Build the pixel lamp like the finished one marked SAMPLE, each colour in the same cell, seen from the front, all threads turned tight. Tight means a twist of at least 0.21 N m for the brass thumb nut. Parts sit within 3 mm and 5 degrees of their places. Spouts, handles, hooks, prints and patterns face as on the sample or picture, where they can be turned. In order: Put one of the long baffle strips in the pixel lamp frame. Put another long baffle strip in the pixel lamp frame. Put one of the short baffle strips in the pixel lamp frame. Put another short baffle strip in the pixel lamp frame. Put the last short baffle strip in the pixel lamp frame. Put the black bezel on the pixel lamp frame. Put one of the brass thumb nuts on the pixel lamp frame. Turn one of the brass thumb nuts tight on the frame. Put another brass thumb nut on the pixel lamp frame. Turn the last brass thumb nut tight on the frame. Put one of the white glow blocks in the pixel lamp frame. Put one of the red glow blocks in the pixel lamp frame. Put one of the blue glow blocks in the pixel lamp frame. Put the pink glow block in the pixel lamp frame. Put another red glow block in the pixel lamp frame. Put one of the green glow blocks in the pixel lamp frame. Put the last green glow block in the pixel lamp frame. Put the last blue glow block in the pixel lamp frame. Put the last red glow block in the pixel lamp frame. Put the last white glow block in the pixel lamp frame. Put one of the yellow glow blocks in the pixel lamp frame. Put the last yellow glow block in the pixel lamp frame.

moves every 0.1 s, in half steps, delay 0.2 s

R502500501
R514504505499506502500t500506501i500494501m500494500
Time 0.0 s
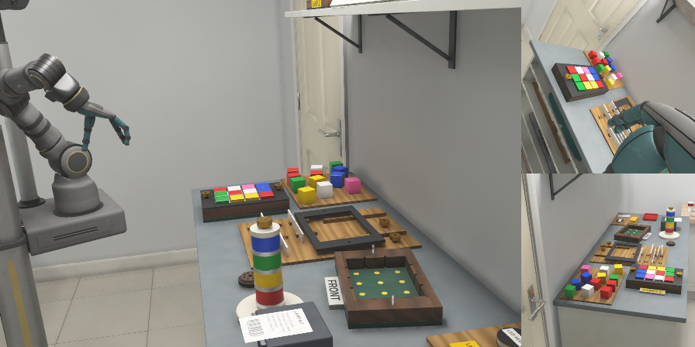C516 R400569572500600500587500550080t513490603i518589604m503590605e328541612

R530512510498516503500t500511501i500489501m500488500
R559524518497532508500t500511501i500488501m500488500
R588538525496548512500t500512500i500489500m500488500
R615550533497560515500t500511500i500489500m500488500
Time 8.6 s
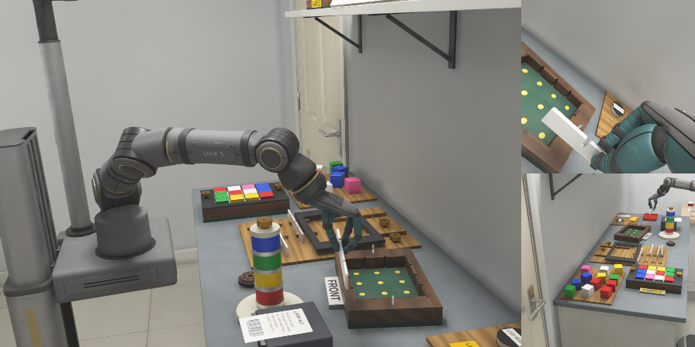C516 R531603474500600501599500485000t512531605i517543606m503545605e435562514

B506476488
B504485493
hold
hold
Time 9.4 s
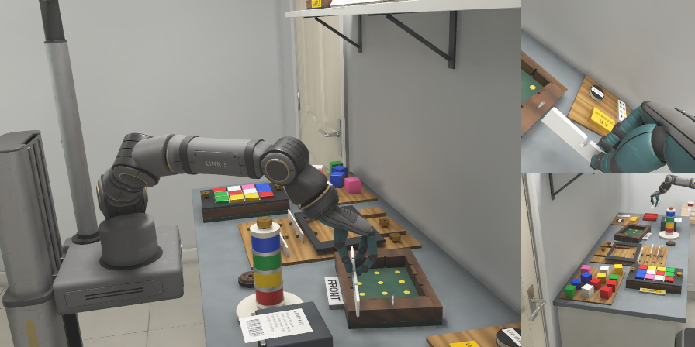C516 R533603455500600501598500480000t512531605i517543606m503545605e440562497

hold
R508502516500504500500
R518508536500510500500
R535516568497520500500
R546522593497526500500
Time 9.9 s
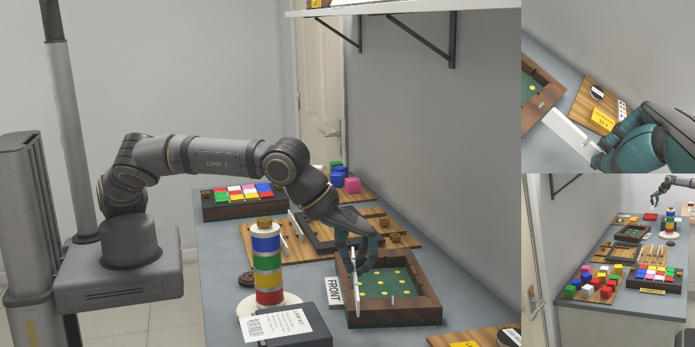C516 R534603456500600501598500479000t512531605i517543606m503545605e440562497

R556526616497528500500e526460549
R562528628497524500500e537478545
R566530633496506502500e543496536
R567532634497486500500
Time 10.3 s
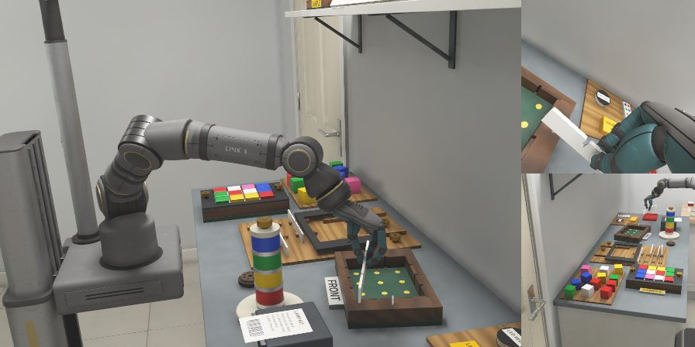C516 R542607473499600499594500465000t512531605i517543606m503545605e442555503

R566534633497466500500
R565538630497456500500
R558548617497454500500
R548558600497460500500
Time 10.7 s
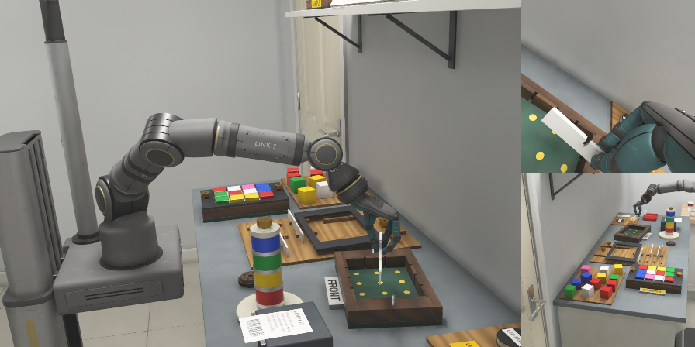C516 R554613497499600497596500474000t512531605i517543606m503545605e450556509

R531560563498472499500
R516554532
R504534508
R500516503
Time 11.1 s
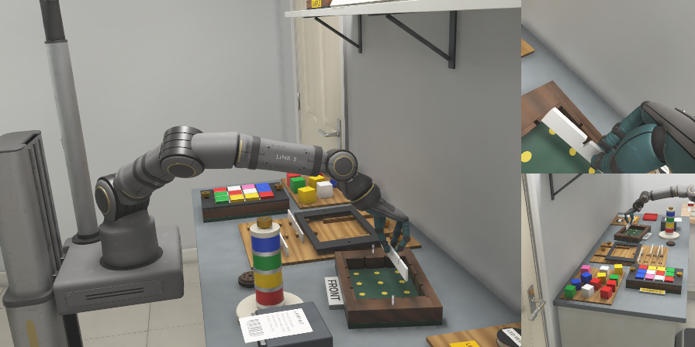C516 R562623513500600495600500496000t512531605i517543606m503545605e458563511

hold
hold
hold
R500502497501504498500
R498504496501508496500
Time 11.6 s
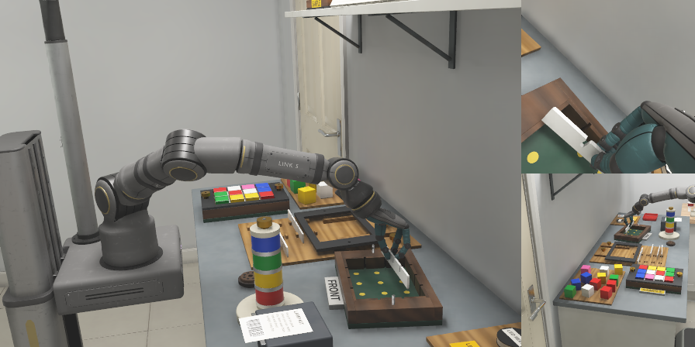C516 R562627513500600495600500497000t512531605i517543606m503545605e459564511

R498506496500512493500
R498504496500512493500
R500506497499508494500
R501508498e498502496
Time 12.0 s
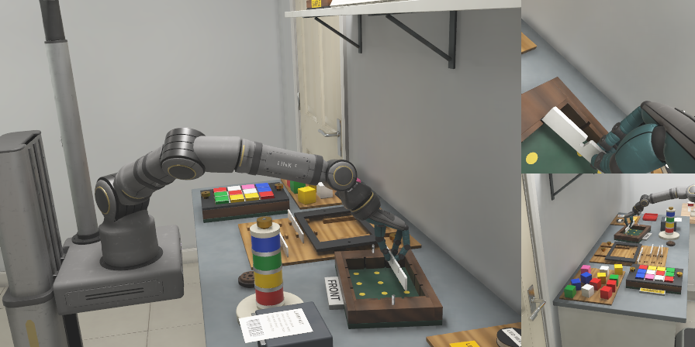C516 R562627513502600495600498493000t512531605i517543606m503545605e458563511

R502510501498502499500e502508494
R502512501
R499512502
R499512502
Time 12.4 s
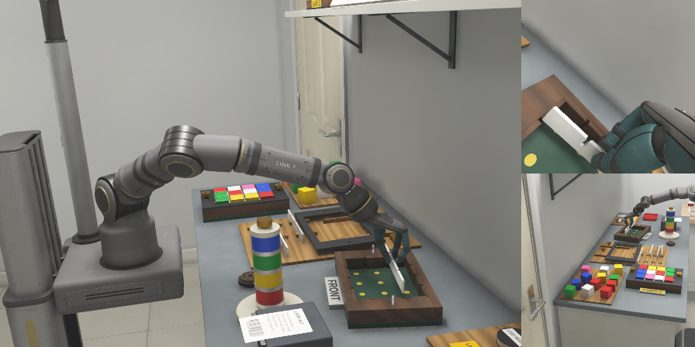C516 R562629513504600495599495489000t512531605i517543606m503545605e458563511

R500508503
R500506503
R500504503503500500500
R500506500506500499500
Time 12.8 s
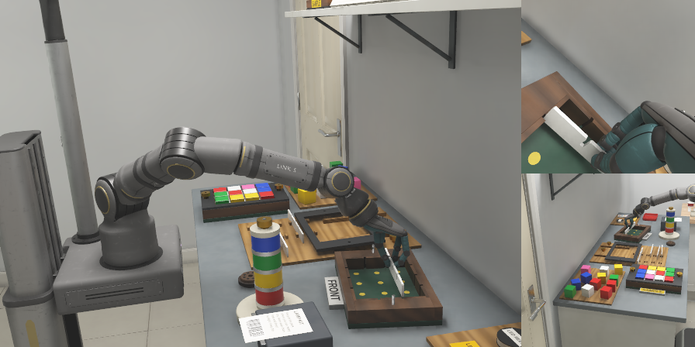C516 R562631513504600495599495489000t512531605i517543606m503545605e458563511

R500506497507500500500
R500506497507500500500
hold
R500500500503500500500
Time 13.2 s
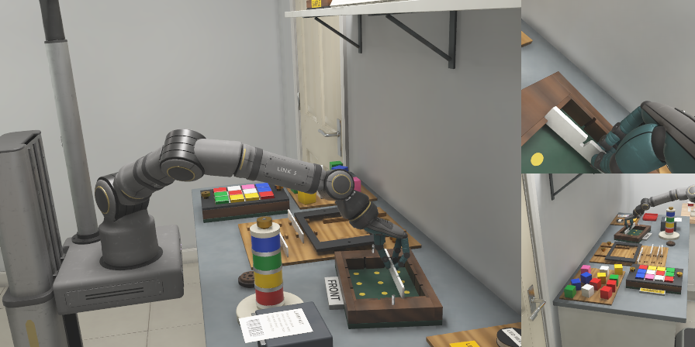C516 R562632513505600497599495489000t512531605i517543606m503545605e458564510

hold
hold
R501510498
R501518498501500498500
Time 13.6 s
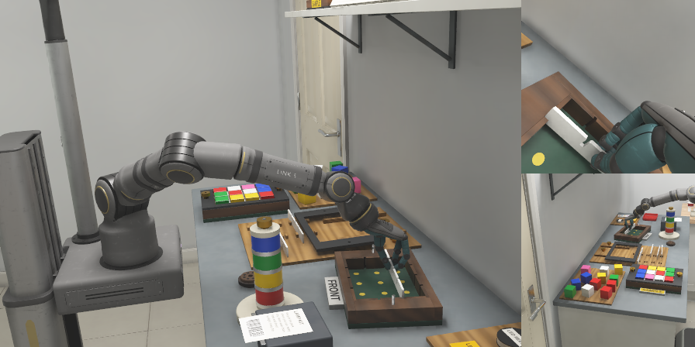C516 R562632513505600500599495489000t512531605i517543606m503545605e458565509

R500526500
R500524500
hold
R500508500
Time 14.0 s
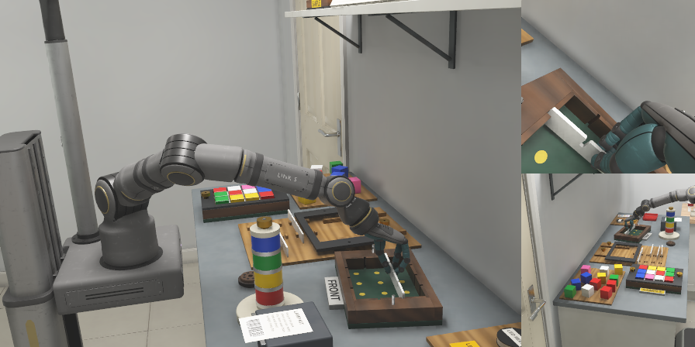C516 R562634513505600500599495489000t512531605i517543606m503545605e458566509

hold
R500502500
hold
Rt501507497i500498499m500499499
Rt500503499i500499500m500499500
R500500500t500499500i500501500m500501500
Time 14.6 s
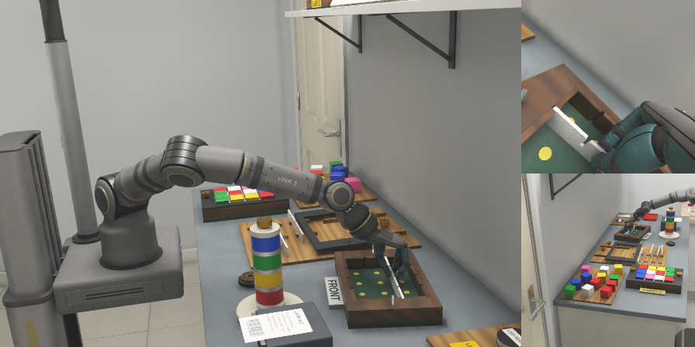C516 R562637513505600500599495489000t512531605i517543606m503545605e459567509

R500498500t500499500
R500494500t500498500i500502501m500502500
R500482500t500498500i500504501m500503500
R497466500t501495500i500509500m500506500
